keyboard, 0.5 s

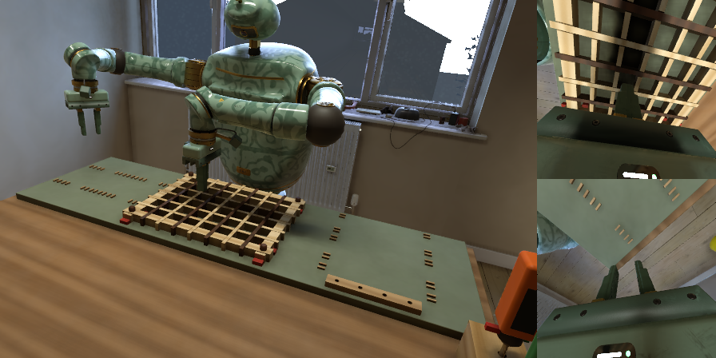R -524 327 1047, 0 100 0, -79 0 -61, 30. L -143 386 829, -1 100 0, -36 0 -93, 0. Base. Camera 1231, 3 39 92, 100 -8 0

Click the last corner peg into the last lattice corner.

L> d87 f4 s34
